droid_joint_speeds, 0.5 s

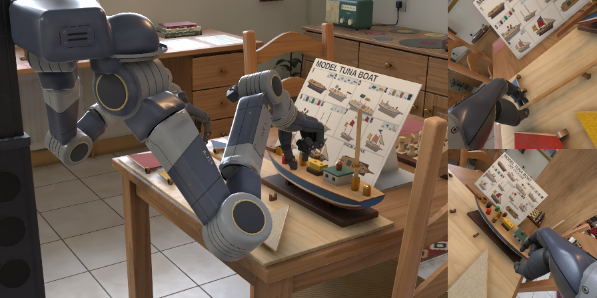R joints 61 47 -72 121 35 -80 24, 479 -173 170, 17 5 -98, 95 25 18, 13, tips 15 27 124, 15 67 125, 6 43 74, -10 41 66, -22 39 60. L joints 59 30 -45 92 29 -75 -9, 524 354 48, 0 -1 -100, -100 1 0, 5, tips 15 -37 124, 23 -58 126, 6 -58 125, -10 -41 57, -21 -41 52. Torso joints 523. Base. Camera -359 -1230 651, 50 81 -32, 85 -52 -1

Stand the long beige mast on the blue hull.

[0.00, 0.00, 0.00, 0.00, 0.00, 0.00, 0.00, 0.86, 0.000, 0.000, 0.000, 0.000, 0.000, 0.000, 0.000, 0.000, 0.000, 0.000, 0.000, 0.000, 0.000, 0.000, 0.000, -0.26, 0.23, 0.16, -0.11, 0.54, -0.21, 0.34, 1.00, 0.000, 0.000, 0.000, 0.000, 0.000, 0.000, 0.000, 0.000, 0.000, -0.001, -0.003, -0.004, 0.000, -0.002, -0.001, 0.000, 0.000, 0.000, 0.000]
